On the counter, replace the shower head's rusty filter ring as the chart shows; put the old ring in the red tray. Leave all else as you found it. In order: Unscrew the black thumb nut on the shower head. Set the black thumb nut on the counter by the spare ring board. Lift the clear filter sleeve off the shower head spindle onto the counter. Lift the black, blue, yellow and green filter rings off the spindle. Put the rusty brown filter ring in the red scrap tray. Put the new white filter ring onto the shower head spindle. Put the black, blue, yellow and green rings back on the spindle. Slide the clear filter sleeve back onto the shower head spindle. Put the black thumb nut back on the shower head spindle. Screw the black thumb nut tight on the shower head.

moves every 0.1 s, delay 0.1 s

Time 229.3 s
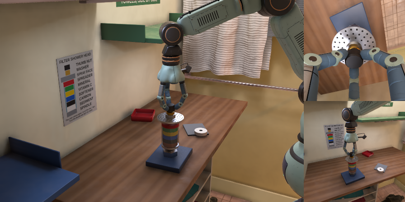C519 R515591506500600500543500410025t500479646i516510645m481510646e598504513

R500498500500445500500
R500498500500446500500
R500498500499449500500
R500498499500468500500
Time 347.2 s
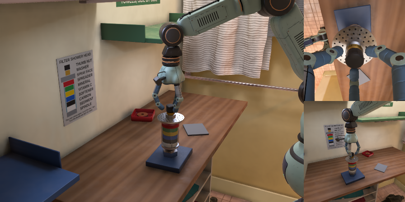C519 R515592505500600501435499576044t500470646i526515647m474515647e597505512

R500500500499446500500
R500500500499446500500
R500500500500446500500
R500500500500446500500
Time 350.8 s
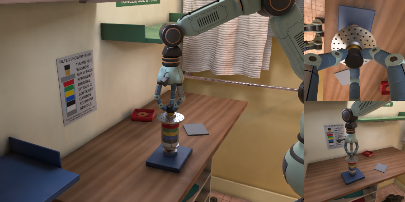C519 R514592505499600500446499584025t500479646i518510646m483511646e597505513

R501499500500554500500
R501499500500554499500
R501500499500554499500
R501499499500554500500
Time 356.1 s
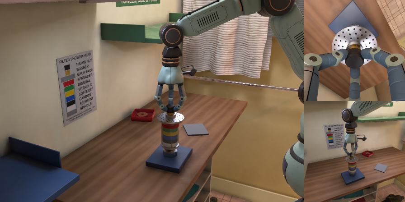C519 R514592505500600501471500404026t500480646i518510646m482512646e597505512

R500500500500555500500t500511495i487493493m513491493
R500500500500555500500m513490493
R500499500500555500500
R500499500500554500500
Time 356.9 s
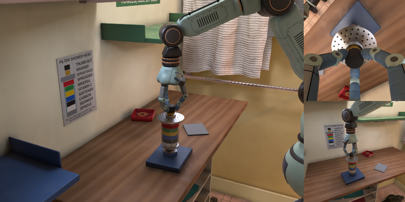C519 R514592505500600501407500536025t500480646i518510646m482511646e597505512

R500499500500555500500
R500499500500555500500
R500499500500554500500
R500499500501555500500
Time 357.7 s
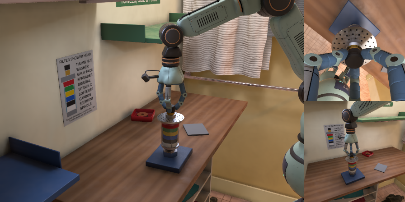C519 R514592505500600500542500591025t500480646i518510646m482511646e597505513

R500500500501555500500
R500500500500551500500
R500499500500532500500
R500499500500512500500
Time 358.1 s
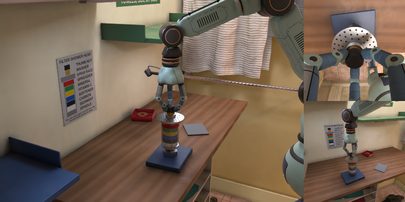C519 R514592505500600500593500537025t500480646i518510646m482511646e597505513

Rt500509496i490495495m511491494
Rt500507497i492496497m509492496
hold
Rm509492495
Rt500504498i496498498m505496497
R500500500500499500500t500501500i499500500m500500499
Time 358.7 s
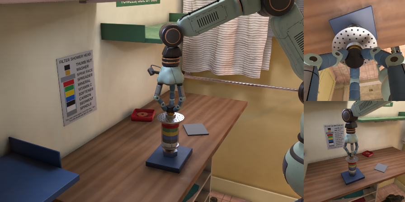C519 R514592505500600500594500533026t500479646i519511646m482512646e597505513

R500500500500496500500t500498500i502501500m498501500
R500500500500493500500t500496500i503502500m497502500
R500500500500482500500t500493500i506503500m495503500
R500500500500464500500m495502500
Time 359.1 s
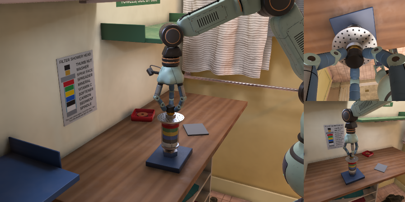C519 R514592505500600500589500546035t500475646i522513646m478514646e597505513

R500500500500451500500i503501500
R500500500500448500500
R500500500500447500500
R500500500500447500500
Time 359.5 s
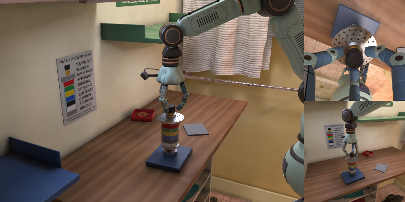C519 R514592505500600501533499594041t500472646i525514646m475515646e597505512

R500500500500447500500
R500500500499446500500
R500500500499447500500
R500500500500447500500
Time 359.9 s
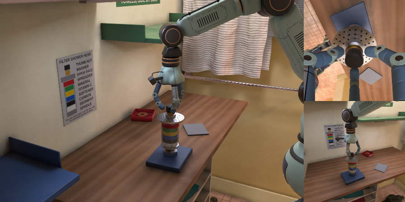C519 R514592505500600500456500590041t500472646i525514646m475515646e597505513

R500500500500446500500
R500500500500448500500
R500500500500447500500
R500500500500447500500
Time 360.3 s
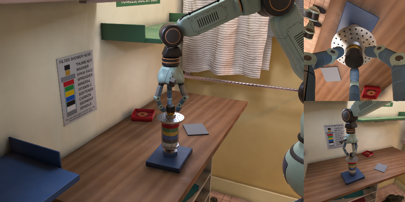C519 R514592505500600501405499532041t500472646i525514646m475515646e597505512

R500500500500446500500
R500500500500448500500
R500500500500448500500
R500500500500446500500
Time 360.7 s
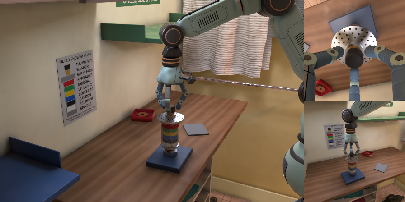C519 R514592505499600501411500454041t500472646i525514646m475515646e597505512

R500500500500447500500
R500500500500446500500
R500500500500447500500
R500500500500447500500
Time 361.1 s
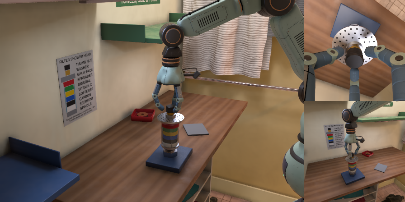C519 R514592505499600500471500404041t500472646i525514646m475515646e597505513

R500500500500447500500
R500500500500448500500
R500500500500459500500
R500500500500480500500
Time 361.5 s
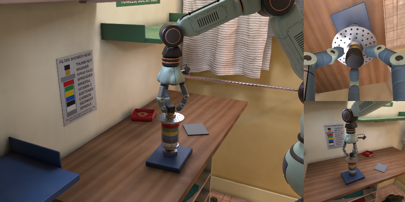C519 R514592505499600500542501409041t500472646i525514646m475515646e597505513

hold
hold
Rt500505500i495498500m505497500
R500500500500502500500t500502500i499500500m501499500
R500500500500503500500t500504499i494497498m506497498
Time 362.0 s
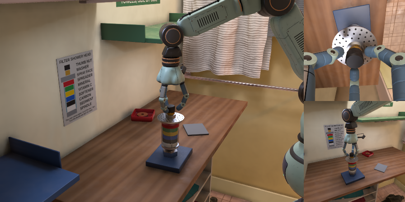C519 R514592505499600500545501411037t500474646i523513646m477514646e597505513

Rt500504500i496498500m504498500
R500500500500502500500i497498501
R500500500500503500500t500503501i502501501m502498501
R500500500500506500500t500504500m503498500
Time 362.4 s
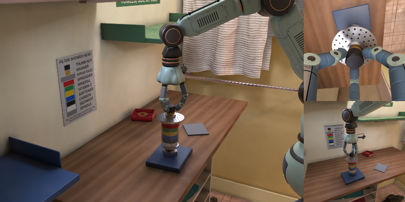C519 R514592505499600500542501409029t500478646i520512647m481512646e597505513

R500500500500513500500t500501499i498498499m501499499
R500500500500530500500t500503498i493495497m505496497
R501500500500546500500t500504498i492495497
R500500500500554499500
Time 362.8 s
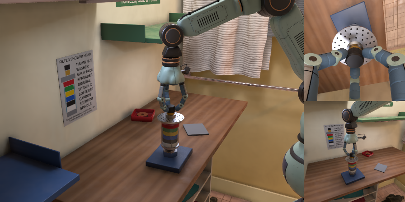C519 R514592505499600500520500402028t500478646i520511646m482512646e597505513

R500500500500556499500t500505498i494497498m505495498
R500500500500555500500
R500499500500555500500
R500500500500556500500
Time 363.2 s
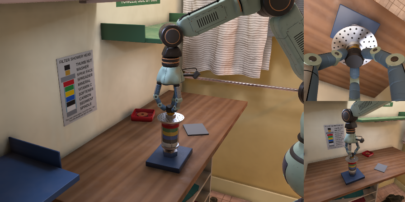C519 R514592505500600500435500424027t500479646i519511646m482511646e597505513

R500500500501556500500
R501499500500555500500
R500500500500556500500
R500500500500556500500
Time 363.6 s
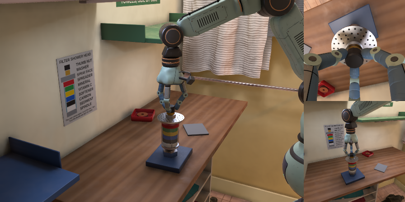C519 R514592506499600500400499498027t500479646i519511646m482511646e597505513

R500500500500555500500
R500500500500555500500
R500500500500555500500
R500500500500555500500
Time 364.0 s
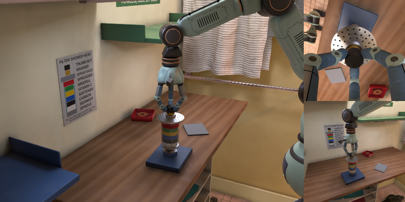C519 R514592506500600500432499573027t500479646i519511646m482511646e597505513

R500500500500555500500
R500500500500556500500i495497498m504495497
R500500500500556500500t500503499i497499499m502495498
R500500500500555500500
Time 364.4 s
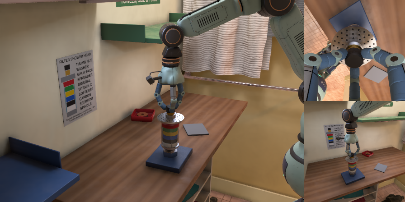C519 R515592506500600500507500600027t500479646i519510646m482511646e597505513

R499500500500556500500t500504499
R499500500500556500500i496500499
R500500500500553500500m503497499
R500500500500533500500i495502499m503495499
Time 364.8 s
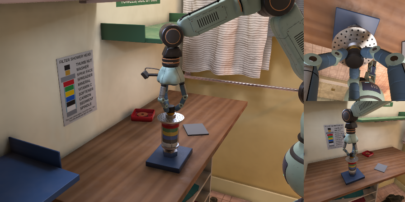C519 R514592506499600500572500570027t500479646i520509646m481511646e597505513

Ri496501499
Rt500504498i495500499m503493498
Rt500504498i494499498m505495497
Rt500503499i495499499m504496498
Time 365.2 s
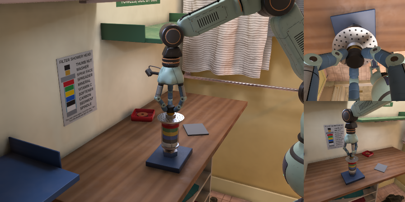C519 R514592505499600500588501547027t500479646i519510646m481509646e597505513

Rt500501500i499500500m502499500
Rt500499500i501501500m499501500
Rt500497500i503502500m497502500
R500500500t500495500i505503500m496503500
Rt500486500i510506500m489508500
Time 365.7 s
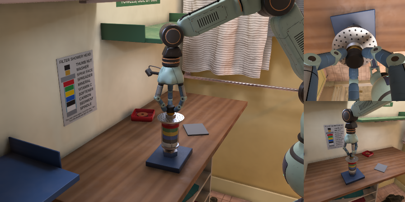C519 R514592506499600500589501547032t500477646i521512646m478511646e597505513

Rt500489500m491506500
Ri506504500
hold
hold
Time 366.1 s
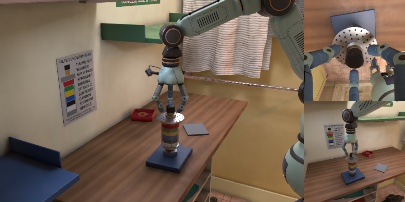C519 R514592505499600500589501547054t500465646i530517647m469517647e597505513

hold
R500499500
R500498500
R500492500
R501484500
R504475500
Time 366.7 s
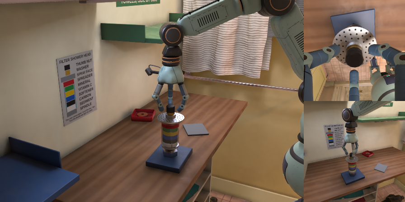C519 R514590505499600500589501546055t500465646i531517647m469517647e598504513

R508469500
R520473500
R532479500
R539483501
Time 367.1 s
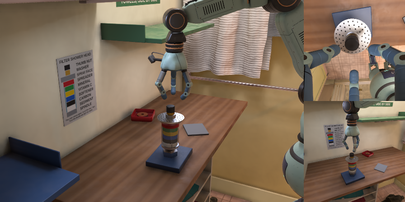C519 R519579506499600500589501546055t500465646i531517647m469517647e604501513

R539485501
R531489501
R520494500
R510497500
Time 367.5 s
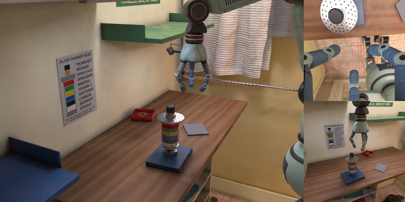C519 R535573506499600500589501546055t500465646i531517647m469517647e621494515

hold
hold
hold
hold
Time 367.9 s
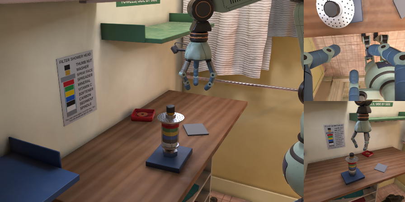C519 R537572506499600500589501546055t500465646i531517647m469517647e622494515

hold
hold
hold
hold
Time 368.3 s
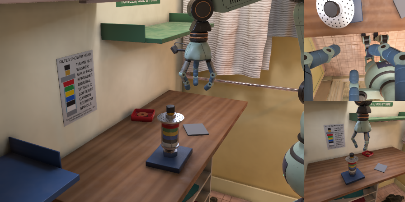C519 R537572506499600500589501546055t500465646i531517647m469517647e622494515

hold
hold
hold
hold
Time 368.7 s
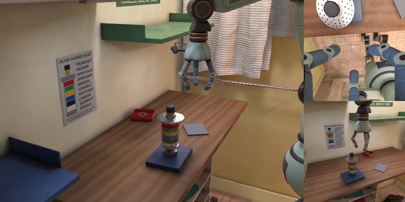C519 R537572506499600500589501546055t500465646i531517647m469517647e622494515

done
